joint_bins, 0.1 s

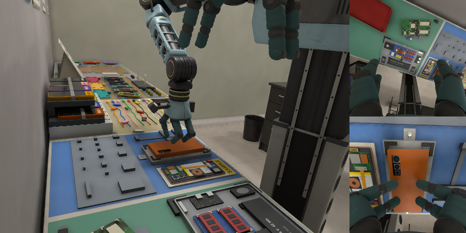R joints 60 78 -118 133 -140 57 1, 227 -274 42, 0 0 -100, -31 -95 0, 29, tips 19 -23 111, 19 22 112, -19 22 112, -19 -22 112. L joints 89 19 -76 93 -90 103 -16, 449 22 350, 0 0 -100, 0 -100 0, 112, tips 19 66 131, 19 -66 131, -19 -66 131, -19 66 131. Torso joints 809. Base. Camera 726 201 356, -68 -66 -32, -71 70 7

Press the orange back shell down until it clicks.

127 126 128 127 127 127 129 73 128 129 127 128 127 127 128 127 127 128 129 127 128 128 128 128 128 128 128 255 128 128 128 128 128 128 128 128 128 128 128 128 128 128 128 128
